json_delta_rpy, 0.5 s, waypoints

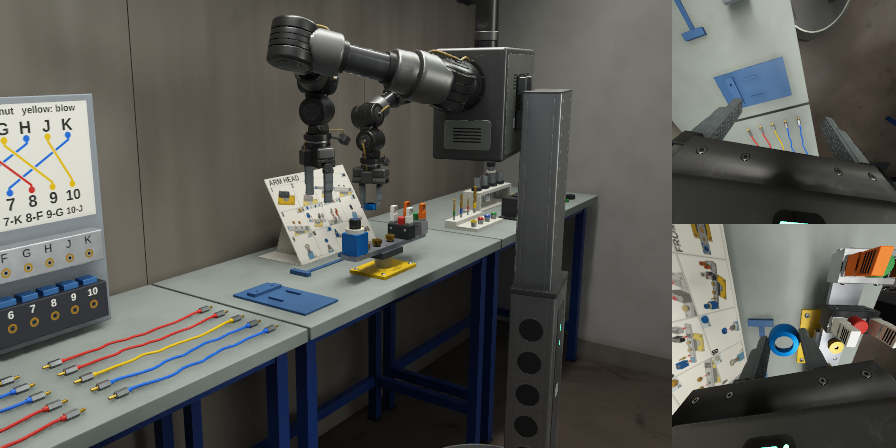R 458 -198 179, 0 0 -100, -100 -5 0, 41. L 390 300 302, 0 0 -100, -76 65 0, 110. Base. Camera -407 1847 613, 43 -88 -22, -90 -43 -1

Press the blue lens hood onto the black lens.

{"right": {"position": {"x": -36.4, "y": 188.7, "z": 43.9}, "rotation": {"roll": 0.0, "pitch": 0.0, "yaw": 0.1}, "grip": 0.28}, "left": {"position": {"x": -0.3, "y": -0.3, "z": 0.2}}, "base": {"forward": -0.1, "left": 0.0, "turn_left": 0.0}}
